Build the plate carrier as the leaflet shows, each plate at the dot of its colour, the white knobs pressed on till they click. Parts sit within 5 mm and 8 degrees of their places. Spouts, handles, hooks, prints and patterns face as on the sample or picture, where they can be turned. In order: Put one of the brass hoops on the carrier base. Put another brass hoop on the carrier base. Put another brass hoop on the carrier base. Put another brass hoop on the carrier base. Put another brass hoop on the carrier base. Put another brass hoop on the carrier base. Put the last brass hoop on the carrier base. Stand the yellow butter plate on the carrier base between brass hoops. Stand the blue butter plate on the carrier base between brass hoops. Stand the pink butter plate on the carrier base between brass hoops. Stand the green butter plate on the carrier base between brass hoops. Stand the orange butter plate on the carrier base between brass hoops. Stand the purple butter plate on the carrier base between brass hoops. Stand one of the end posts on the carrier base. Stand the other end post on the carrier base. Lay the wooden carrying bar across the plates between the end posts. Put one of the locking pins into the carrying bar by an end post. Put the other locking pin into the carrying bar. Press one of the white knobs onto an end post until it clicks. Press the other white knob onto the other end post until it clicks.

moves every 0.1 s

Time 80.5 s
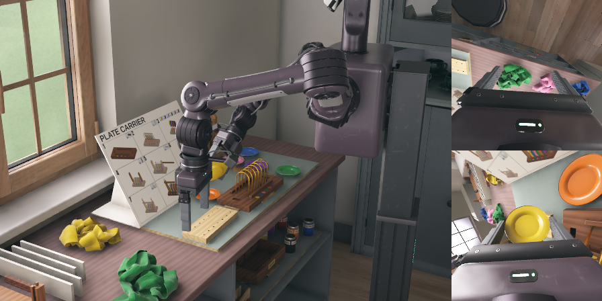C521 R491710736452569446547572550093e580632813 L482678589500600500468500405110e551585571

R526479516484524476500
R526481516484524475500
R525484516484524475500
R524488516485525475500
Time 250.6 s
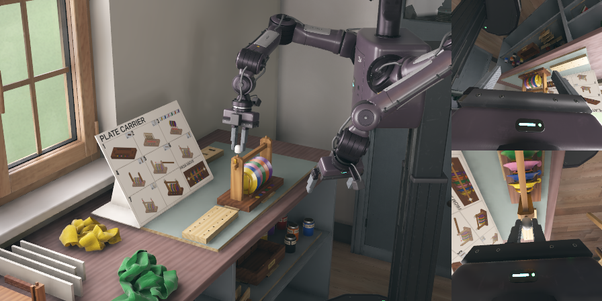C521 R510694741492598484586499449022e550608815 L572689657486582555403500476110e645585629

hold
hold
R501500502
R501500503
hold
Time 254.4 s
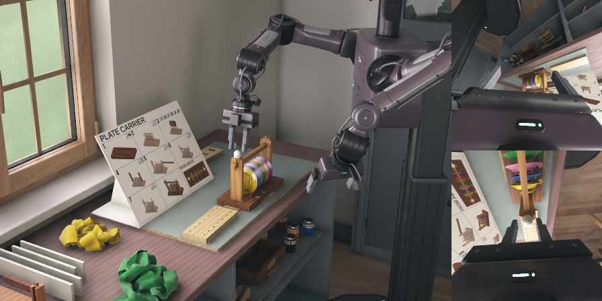C521 R510693743491599486585500448038e550607816 L572689657486582555403500476110e645585629

R500489533500508498500
R500500543500511498500
R500510550500512498500
R500515552501513498500
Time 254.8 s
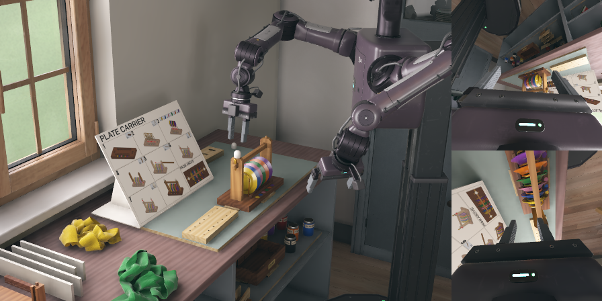C521 R509692760492599487576498435044e554607830 L572689657486582555403500476110e645585629

R501518552501513497500e512507529
R501518552501513497500
R500517552501513498500
R500518552501513498500
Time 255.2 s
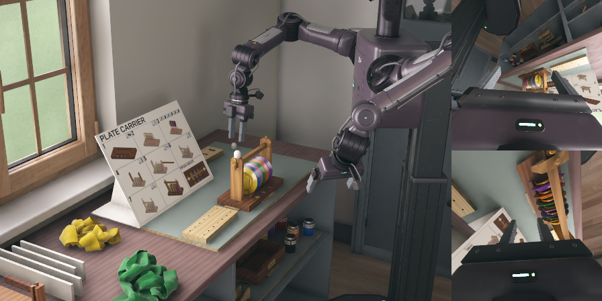C521 R509700783494599490562496421044e561611844 L572689657486582555403500476110e645585629

R500517552501513498500
R500517553501513498500e515507520
R500517552501513498500e515504518
R500517552501513498500
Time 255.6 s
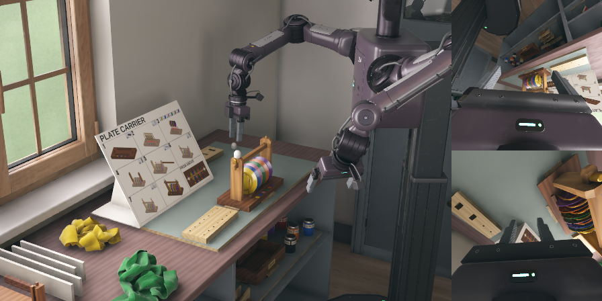C521 R509708806495600493544495410044e568615854 L572689657486582555403500476110e645585629

R500517552501514499500
R500518552501514499500
R500518552501513498500
R500517551502513498500
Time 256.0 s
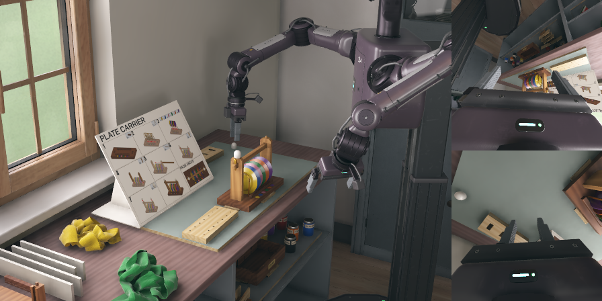C521 R509716830497600495525496403044e575619860 L572689657486582555403500476110e645585629

R500517551502513499500e505504505
R500517551502513499500
R499517551501513499500
R500518551501513499500
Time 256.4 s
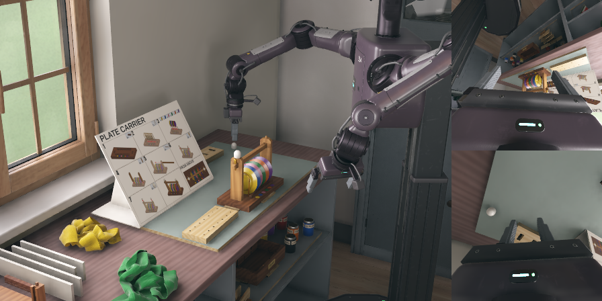C521 R509724852498600497504497400044e577622862 L572689657486582555403500476110e645585629

R500518549502513500500
R500517545502512500500
R500515536501509499500
R501512526501507500500
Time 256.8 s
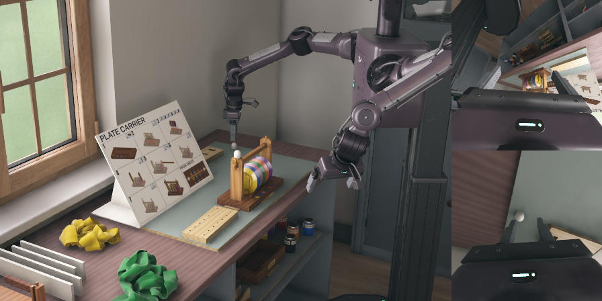C521 R509732872500600499487499401044e574628859 L572689657486582555403500476110e645585629

R501507513
R501501504501501500500
hold
hold
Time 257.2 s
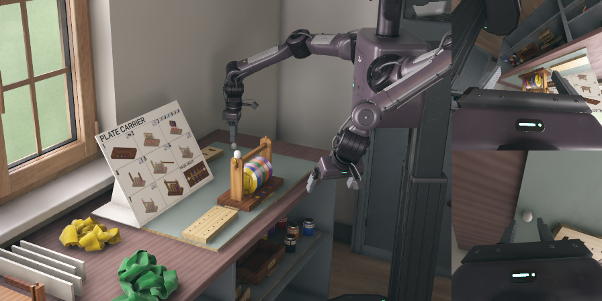C521 R509734876500600500483500401044e573630858 L572689657486582555403500476110e645585629

hold
hold
R501500499
R501500498
hold
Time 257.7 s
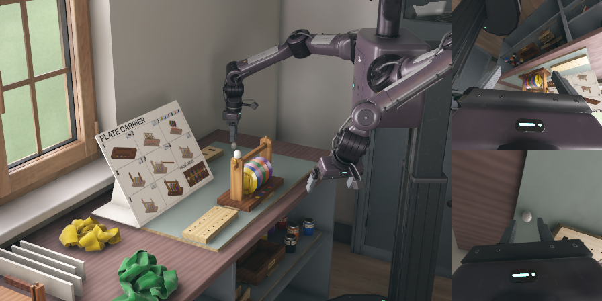C521 R509734875500600500483500401044e573630858 L572689657486582555403500476110e645585629

hold
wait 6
R501506500
R501513499
R501517499
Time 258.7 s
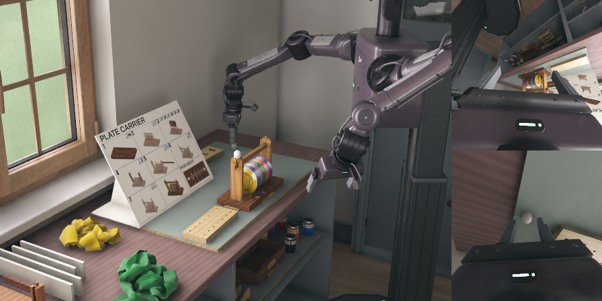C521 R509737875500600500483500401044e572632857 L572689657486582555403500476110e645585629

R500516500
R501509500
hold
R502499500
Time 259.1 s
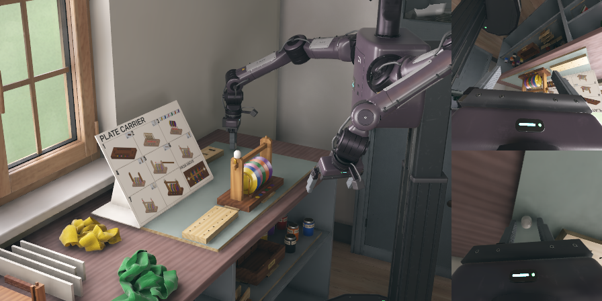C521 R509742875500600500483500401044e571634855 L572689657486582555403500476110e645585629

R502499500500500500469
hold
hold
hold
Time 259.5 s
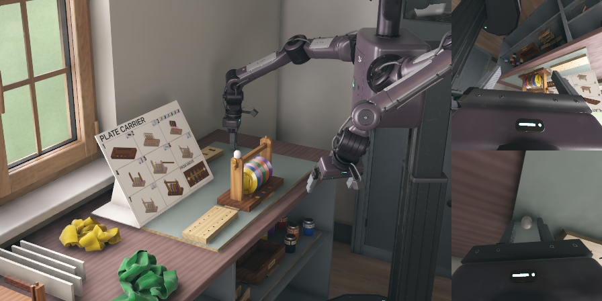C521 R509742875500600500483500401042e571635855 L572689657486582555403500476110e645585629

hold
hold
hold
hold
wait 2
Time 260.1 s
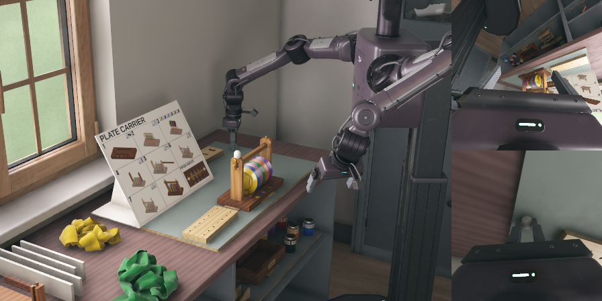C521 R509742875500600500483500401021e571635855 L572689657486582555403500476110e645585629

R501493498
R502487495500498501500e503487506
R505481488500495500500e507484509
R509477478500492500500e511483513
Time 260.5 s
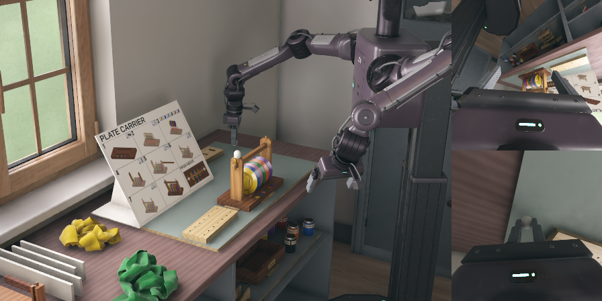C521 R510736872499600501489500401021e574630859 L572689657486582555403500476110e645585629

R512475467500488500500e514480513
R514474460500484500500
R515473456500482499500
R516473454499482499500
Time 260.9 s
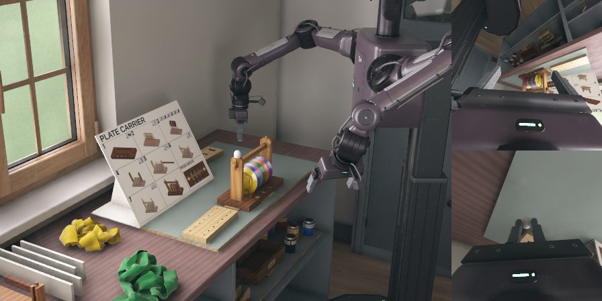C521 R515724853499600501513501401021e580622864 L572689657486582555403500476110e645585629

R516474453499482500500
R516474454500482500500
R515474454500482500500
R515474454500482499500e494486495
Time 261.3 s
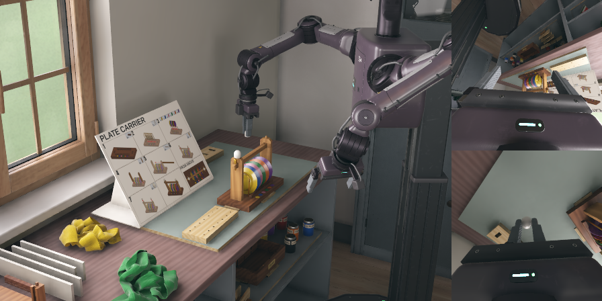C521 R522713833499600500540501408021e583618866 L572689657486582555403500476110e645585629

R515474455500482499500
R516474455500482499500
R516474454499482500500e488485489
R516474454500482500500e484477483
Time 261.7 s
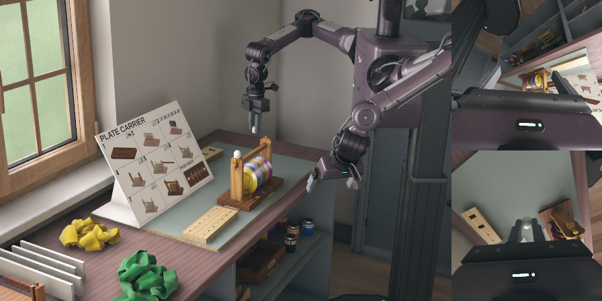C521 R528701812499600500564501423021e579611862 L572689657486582555403500476110e645585629

R515474455500483500500e483470478
R516475456500483499500e484474478
R515479458499483500500e485481478
R513486462499485500500e486480476
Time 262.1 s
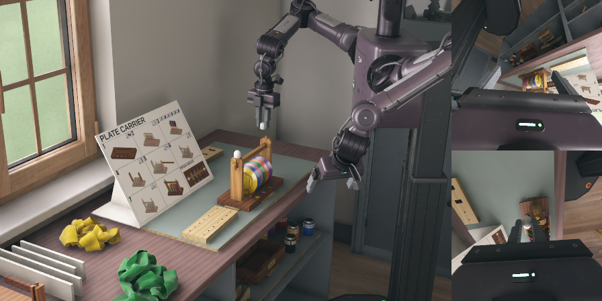C521 R534692792499600500582501442021e572600853 L572689657486582555403500476110e645585629

R509496473500489500500e488486480
R506504484500493500500e490496486
R504508493
R502508499
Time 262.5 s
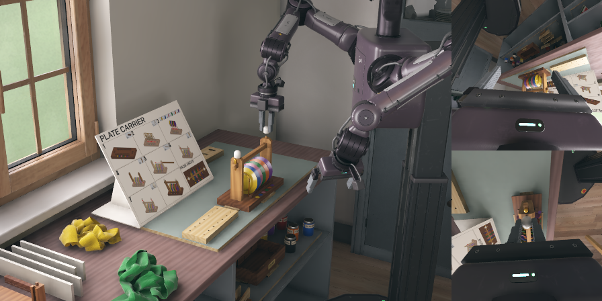C521 R536693786499600501586501450021e568596847 L572689657486582555403500476110e645585629

R501505502
hold
hold
hold
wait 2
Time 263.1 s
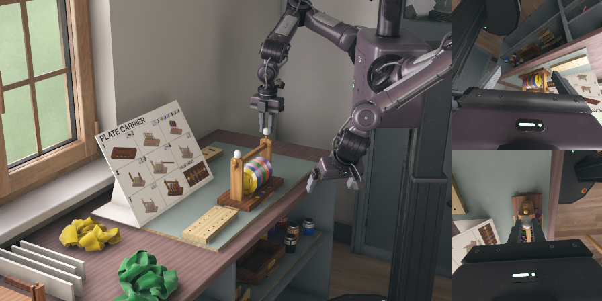C521 R536694786499600500586501450021e568597847 L572689657486582555403500476110e645585629

R501500502
hold
hold
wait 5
R501500501499500499500
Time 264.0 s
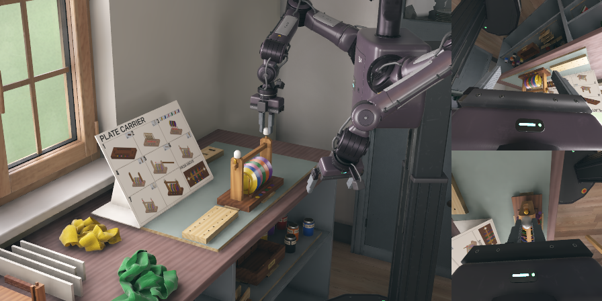C521 R536694786499600500586501450021e568597847 L572689657486582555403500476110e645585629

R501502500
R501505500
R501506501
R501506501
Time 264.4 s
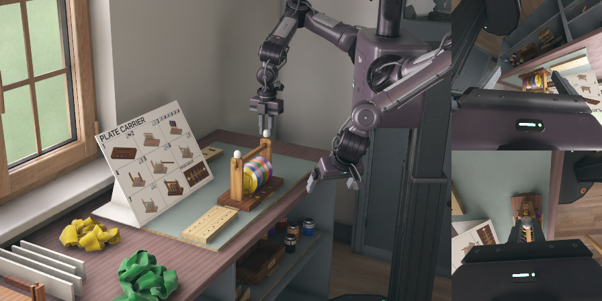C521 R536697786500600500586500450021e567598847 L572689657486582555403500476110e645585629

R501507502
R502507502
R502508502
R502511502
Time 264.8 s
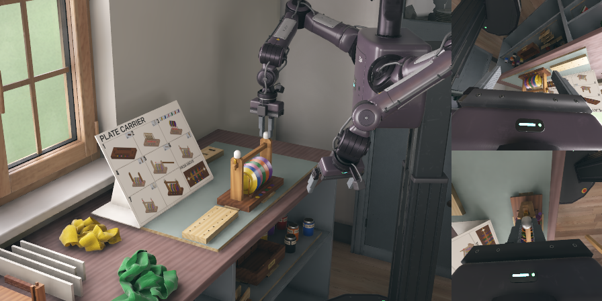C521 R536698786500600499586500450021e567600847 L572689657486582555403500476110e645585629

R501511502
hold
hold
R502511504
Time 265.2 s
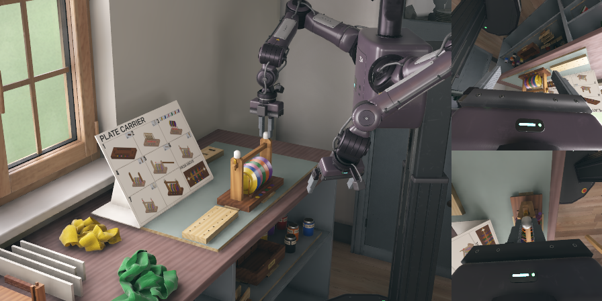C521 R536698786500600500586500450021e566600847 L572689657486582555403500476110e645585629

R503510504
R503506504
R502501502501500499516
hold
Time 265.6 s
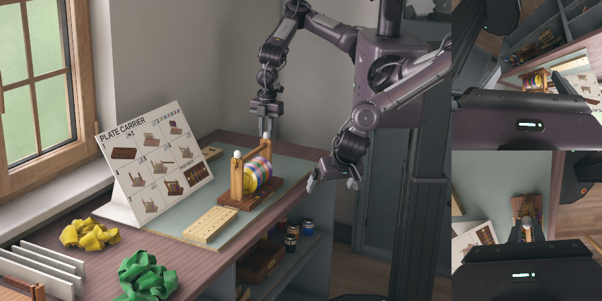C521 R536698786500600500586500450021e567600847 L572689657486582555403500476110e645585629

R502501501500500500500
hold
hold
hold
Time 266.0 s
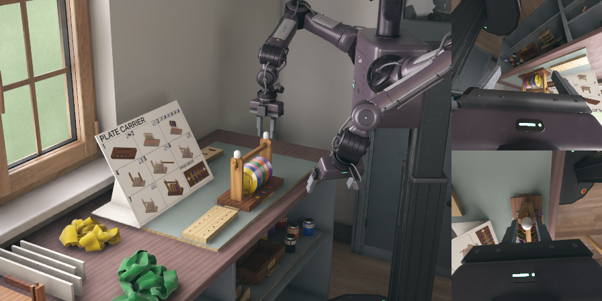C521 R536698786500600500586500450037e567600847 L572689657486582555403500476110e645585629

R501498501
R501494501
R501488501
R501480501
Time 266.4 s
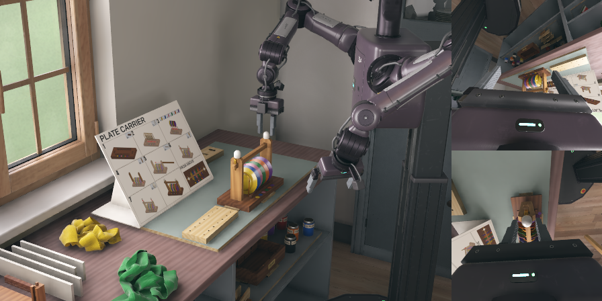C521 R536695786500600500586500450037e567599848 L572689657486582555403500476110e645585629

R501473501e507485500
R501469501
R501467501e509480498
R501471501e510478496
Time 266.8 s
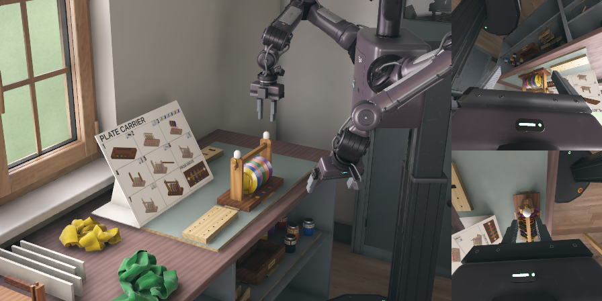C521 R536681786500600500586500450037e571591848 L572689657486582555403500476110e645585629

R501478501e508483496
R501488501
hold
hold
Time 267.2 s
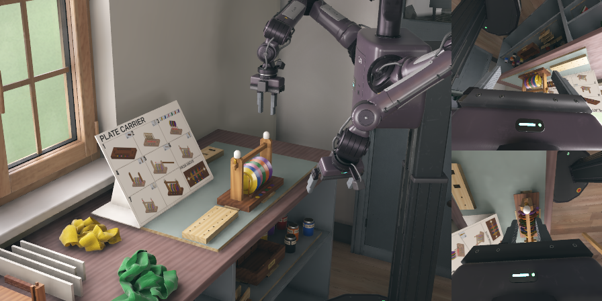C521 R536677786500600500586500450037e574587847 L572689657486582555403500476110e645585629

hold
hold
hold
R502500500
hold
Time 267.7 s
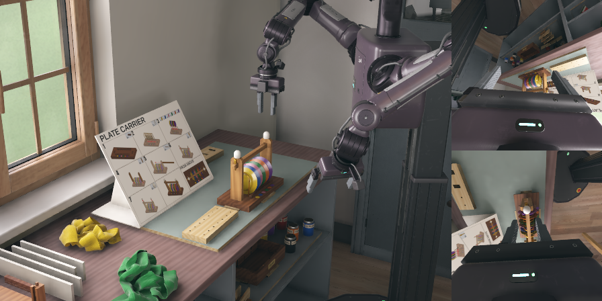C521 R536677786500600500586500450037e574587847 L572689657486582555403500476110e645585629

R502500501
hold
hold
hold
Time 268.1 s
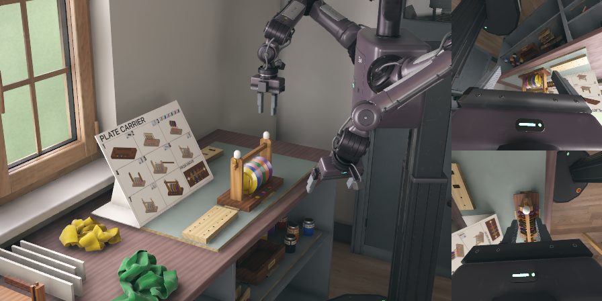C521 R536677786500600500586500450037e574587847 L572689657486582555403500476110e645585629

hold
hold
hold
hold
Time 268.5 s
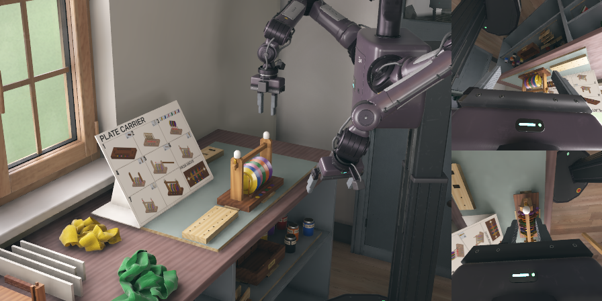C521 R536677786500600500586500450037e574587847 L572689657486582555403500476110e645585629

done
